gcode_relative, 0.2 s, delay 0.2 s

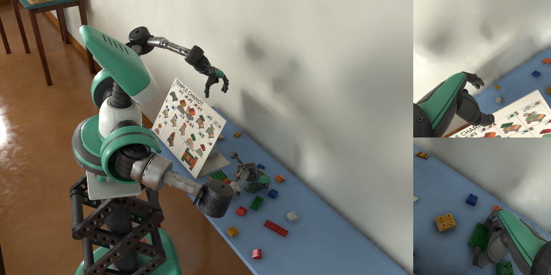R 562 -83 7, -5 14 -99, 94 33 0, 35, tips 16 12 112, 15 81 112, 6 44 70, -9 40 63, -21 39 56. L 459 199 332, -1 0 -100, -95 -31 1, 73, tips 15 -3 124, 24 -91 125, 7 -91 125, -10 -41 66, -22 -40 59. Base. Camera -26 -1215 1285, 24 74 -63, 96 -28 3

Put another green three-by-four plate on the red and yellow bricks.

T1 G91 G1 X-0.7 Y0.0 Z13.2 A0.0 B0.0 C0.0 S20.1
T1 M100 (middle) 0.0 0.0 -1.2
T1 M100 (ring) 0.1 -0.3 -2.5
T1 M100 (little) -0.1 1.0 -0.5
T2 G91 G1 X0.0 Y0.0 Z0.0 A0.0 B0.0 C0.0 S72.9
